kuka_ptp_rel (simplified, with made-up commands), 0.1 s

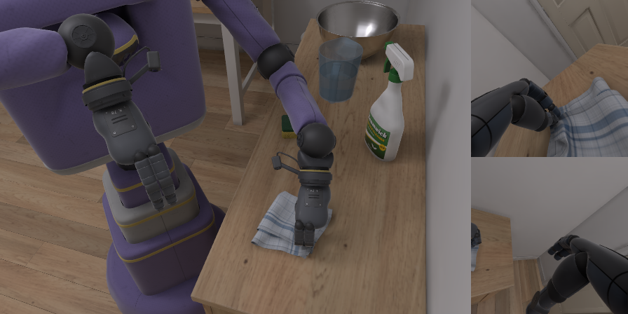R joints 101 14 -93 101 -120 86 -91, 504 0 1093, 0 0 -100, 100 0 0, 83, tips 17 -11 104, 26 92 107, 7 92 107. L joints 28 28 -26 81 51 -47 -24, 566 232 827, 16 -10 -98, -80 56 -19, 0, tips 17 -36 106, 26 -41 107, 7 -41 107. Torso joints 388. Camera 913 -23 1492, -67 25 -70, 44 89 -9

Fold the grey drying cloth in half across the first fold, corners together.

L: PTP_REL {A1 -0.04, A2 0.00, A3 -0.01, A4 -0.02, A5 0.00, A6 0.05, A7 -0.02}
